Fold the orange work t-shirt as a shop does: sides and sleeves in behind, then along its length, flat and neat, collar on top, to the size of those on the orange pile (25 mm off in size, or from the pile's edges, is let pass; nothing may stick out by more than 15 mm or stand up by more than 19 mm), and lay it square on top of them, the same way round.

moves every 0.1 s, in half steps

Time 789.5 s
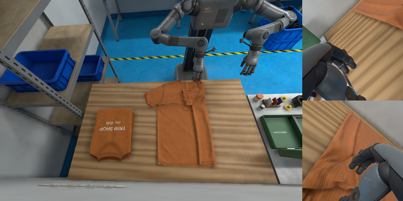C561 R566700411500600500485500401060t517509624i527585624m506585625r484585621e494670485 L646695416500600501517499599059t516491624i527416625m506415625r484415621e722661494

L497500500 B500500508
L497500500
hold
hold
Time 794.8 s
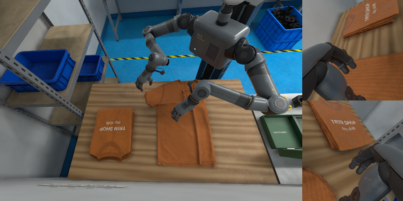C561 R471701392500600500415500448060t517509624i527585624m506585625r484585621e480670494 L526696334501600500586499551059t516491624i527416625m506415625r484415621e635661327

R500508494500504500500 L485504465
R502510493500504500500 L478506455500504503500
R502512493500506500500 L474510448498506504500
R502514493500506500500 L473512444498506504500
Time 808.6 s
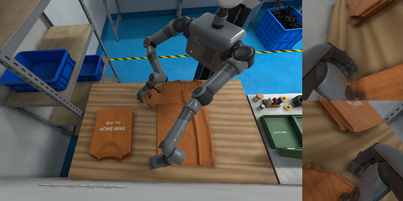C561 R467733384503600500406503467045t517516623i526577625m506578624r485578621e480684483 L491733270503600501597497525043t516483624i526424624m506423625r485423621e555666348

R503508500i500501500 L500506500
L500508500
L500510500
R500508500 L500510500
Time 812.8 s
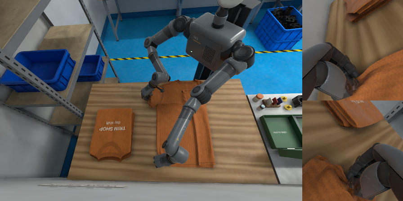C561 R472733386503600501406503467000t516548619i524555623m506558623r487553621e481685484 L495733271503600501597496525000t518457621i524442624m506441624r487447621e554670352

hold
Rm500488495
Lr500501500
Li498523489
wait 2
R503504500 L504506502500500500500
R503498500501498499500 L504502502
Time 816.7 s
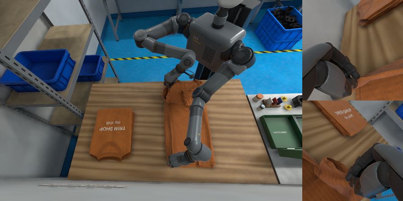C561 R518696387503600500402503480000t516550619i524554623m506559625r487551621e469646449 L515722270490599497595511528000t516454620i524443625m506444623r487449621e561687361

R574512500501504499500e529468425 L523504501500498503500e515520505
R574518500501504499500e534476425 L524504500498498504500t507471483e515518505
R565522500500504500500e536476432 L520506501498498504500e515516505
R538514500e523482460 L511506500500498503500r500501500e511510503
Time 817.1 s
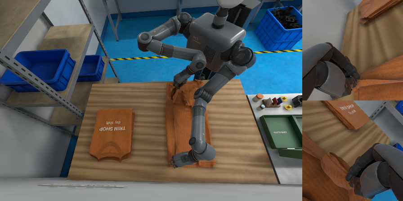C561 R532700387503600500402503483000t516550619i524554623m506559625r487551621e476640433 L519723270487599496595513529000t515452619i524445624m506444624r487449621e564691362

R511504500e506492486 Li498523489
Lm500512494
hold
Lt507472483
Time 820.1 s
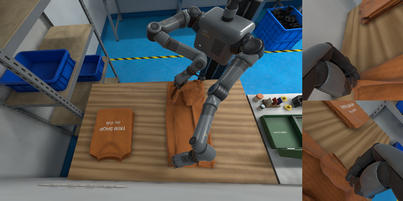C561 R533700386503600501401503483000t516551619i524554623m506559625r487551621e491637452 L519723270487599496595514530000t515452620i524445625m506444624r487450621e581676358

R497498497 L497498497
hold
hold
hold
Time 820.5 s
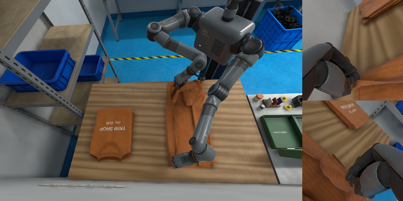C561 R532700386503600500401503483000t516551619i524554623m506559625r487551621e491637452 L519723270487599496595514529000t515452620i524445625m506444624r487450621e581675358

R501500501
hold
hold
hold
R516510499500496497500e507490490 L508504500
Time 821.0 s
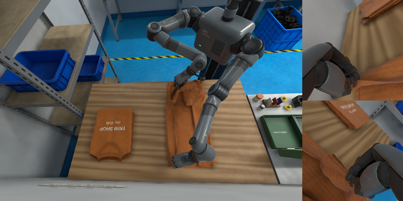C561 R532700386503600500401503483000t516551619i524554623m506559625r487551621e491637452 L519723270487599496595514529000t515452620i524445625m506444624r487450621e581675358

R531520499502492496500e512480481 L516508499501502499500e508506500
R535522500503492494500e512492481 L517512501e507498496
R534522499502492493500e506504486 L514510498500502497500
R531528501502490493500 L513516502500504497500
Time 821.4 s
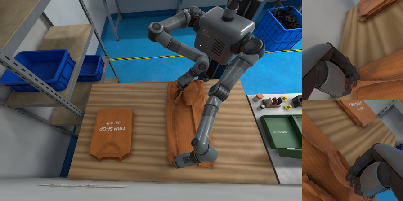C561 R539705386507600502403507478000t516551619i524554623m506559625r487551621e493635448 L522725270488599497595512528000t515452620i524445625m506444624r487450621e583676357

R528528498502490493500 L511510500500504497500
R527526497502492493500 L513510499500504497500m500513494
R527526500502492493500 L511508498500504497500
R523526501502490493500 L507508499500504497500
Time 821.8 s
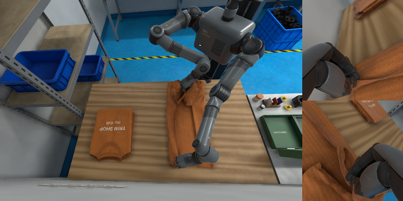C561 R546711386512599504405513471000t515551619i524554623m506559625r487551621e494639446 L525728270490599497596510525000t515452620i524445625m506444624r487450621e584676356

R518524499500490494500 L504508502502506496500
R517522498500492494500 L504506502502506496500
R513518499502492496500 L504504499502504496500
R508510500
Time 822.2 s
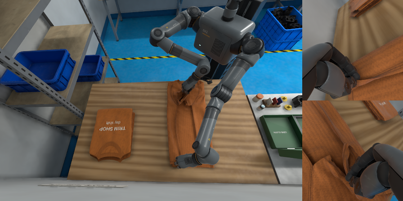C561 R549716385516599506408517465000t515551619i524554623m506559625r487551621e495642445 L526729270493600499597507522000t515452620i524445625m506444624r487450621e585674354

hold
R500500500499500499500
hold
hold
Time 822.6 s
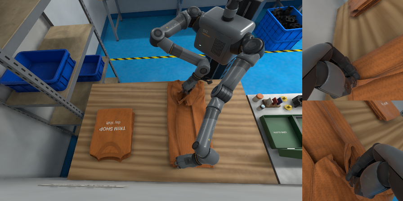C561 R550716385516599506408517464000t515551619i524554623m506559625r487551621e495643445 L526729270493600499597507522000t515452620i524445625m506444624r487450621e585674354

hold
hold
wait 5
Le493496504
L501500499e484484504
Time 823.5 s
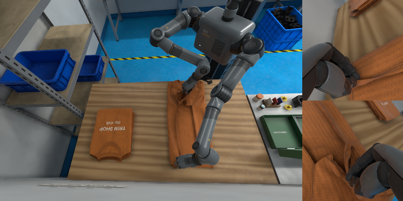C561 R550716385516599506408517464000t515551619i524554623m506559625r487551621e495643445 L526729270493600499597507522000t515452620i524445625m506444624r487450621e584673354

Le481476503
L500498500e483474502
L503498500499500499500e482472501
L503500500e483470496
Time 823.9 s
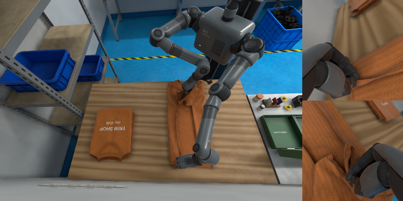C561 R550716385516599506408517464000t515551619i524554623m506559625r487551621e495643445 L526729269493600499597507522000t515452620i524445625m506444624r487450621e580668354

Le487470495
Le490472495
L501500499e495474494
Le498474491
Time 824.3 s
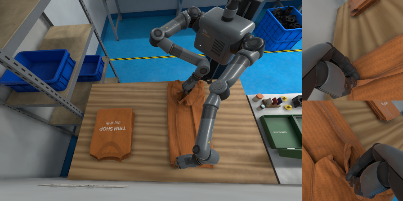C561 R550716385516598506408517464000t515551619i524554623m506559625r487551621e495643445 L526729270493600498597507521000t515452620i524445625m506444624r487450621e578662353

Le499474490
Le500476492
L501500501e500478492
Le502482490
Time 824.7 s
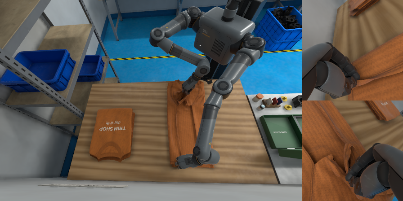C561 R550716385516599506408517464000t515551619i524554623m506559625r487551621e495643445 L526729270493600498597507521000t515452620i524445625m506444624r487450621e578657351

Le503482492
Le505482490
L501502501e505484490
L500502503501500499500e507486490
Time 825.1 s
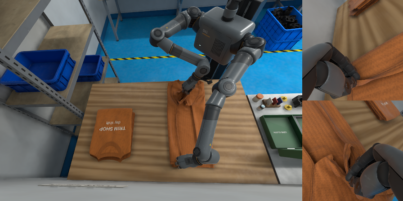C561 R550716385516599506408517464000t515551619i524554623m506559625r487551621e495643445 L526729270493600498597507521000t515452620i524445625m506444624r487450621e579653349

Le509486492
hold
Le506492495
hold
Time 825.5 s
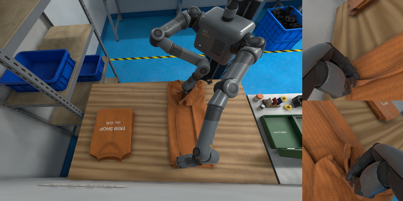C561 R550716385516599506408517464000t515551619i524554623m506559625r487551621e495643445 L526729270493600499597507521000t515452620i524445625m506444624r487450621e580651347

hold
hold
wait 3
R517508504503506500500 L509502498
R534516507503512500500 L516502496
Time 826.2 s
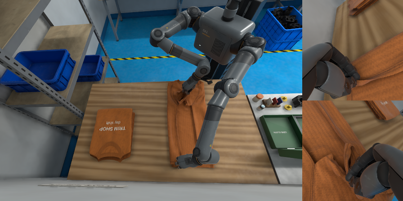C561 R551717386516598506408518466000t515551619i524554623m506559625r487551621e496643444 L526729270493600499597507521000t515452620i524445625m506444624r487450621e581650347

R542520507500514500500 L520502495
R539520507500514500500e525518471 L519500494
R534520507500512500500 L516502496
R529518506500512500500 L514502498e495506507
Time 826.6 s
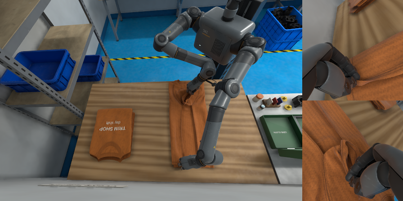C561 R559721387517598505405518476000t515551618i524554623m506559625r487551621e501648438 L531730268493600499597507521000t515452620i524445625m506444624r487450621e581650347

R525516504500514500500 L511500498e495504507
R521512505500512500500 L509500498e500500503
R513506505500508500500
R504502502
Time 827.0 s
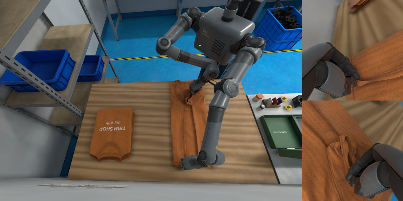C561 R564724388517598504403518484000t515551618i524554623m506559625r487551621e505652435 L533730268493600499597507521000t515452620i524445625m506444624r487450621e581650347

hold
hold
L501500501
hold
hold
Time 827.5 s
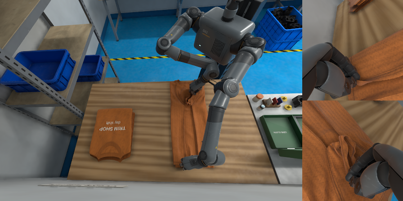C561 R564724388518598503403518484000t516551618i524554623m506559625r487551621e505652435 L533730268493600499597507521000t515452620i524445625m506444624r487450621e580650347

hold
hold
R504506496498504504500 L499500501500500497500
R510512491497508506500 L499502501499500496500
R512514489498508504500 L500504503499500496500
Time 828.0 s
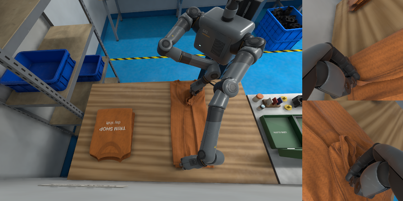C561 R565726386515599502402515488000t515551618i524554623m506559625r487551621e507653433 L532730268495600498598505521000t515452620i524445625m506444624r487450621e580650347

R509512489500508506500 L500504503502500496500
R508512488500508506500 L497502503502500496500e498514504
R506510489498506504500 L500502503500500494500
R503506494 L500502503500500497500
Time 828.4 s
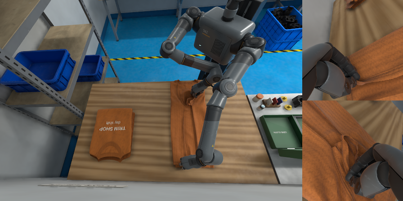C561 R566728384512599501401512492000t515551618i524554623m506559625r487551621e511655430 L532731269499600499598501521000t515452619i524445625m506444624r487450621e579652348

hold
hold
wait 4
R503500500501500501500t506520488i499483492m500486493r500501500 L504500502501500499500t507475486i498521490m500511495r500499500
R508500500t504507497i499492497m500491496r500503500 L508500500500500497500t504489495i499512495m500506497r500496500
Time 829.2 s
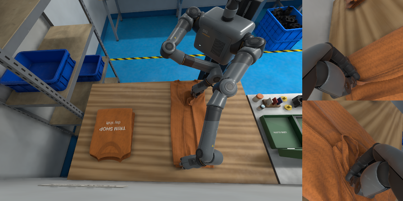C561 R567728384511599501401511492000t515552618i524554623m506559626r487552621e512655430 L533731269499600500598501521000t515452620i524445625m506444624r487449621e580652348

R510500499500500503500t502485504i501506501m500502498r499511500 L511500500500500497500t502511503i500496499m500496500r499492500
R508500500t501483505i500505501m500500499r499507500 L507498502t502513504i500497500m500498500
R507500502t501476505i501509501m500505499r499509500 L506498503t502521504i501491500m500493500r499491500e493502507
R507498502t501488503i500504501m500502500r500503500 L506500503t501512502i500496500m500497500r500496500e493504507
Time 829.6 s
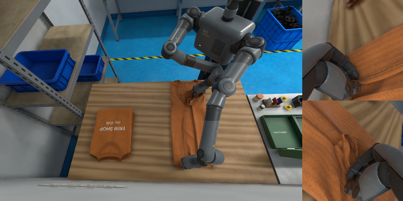C561 R569728384510599501401510492014t517532623i525562625m506562625r486562621e513655429 L535731269500600500598500521012t517467623i525439624m506439624r486440621e578652349

R506498500t500490501i501507501m500506500r499507500 L507500502t500510500i501493500m500493500r499492500
R506500500t500493500i501508500m500507500r499508500 Lt500508500i501492500m500492500r499491500
R508500500500500497500 L506496500500500497500t500506500
R511500500t500497500 L506494500502500493500
